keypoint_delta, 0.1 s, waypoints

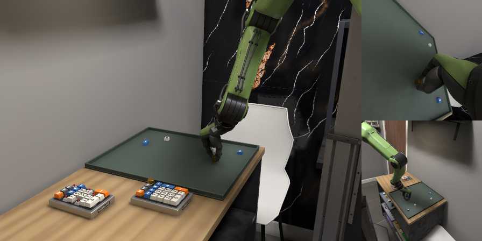R 113 469 1091, 20 97 16, -61 -1 79, 6, tips 15 31 125, 16 60 126, 7 44 65, -10 42 58. Base. Camera 500, 0 31 95, 100 -1 0

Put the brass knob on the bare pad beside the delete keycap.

R498489499497500505504500496t501509498i501491498m500500499r500500500 B500500500
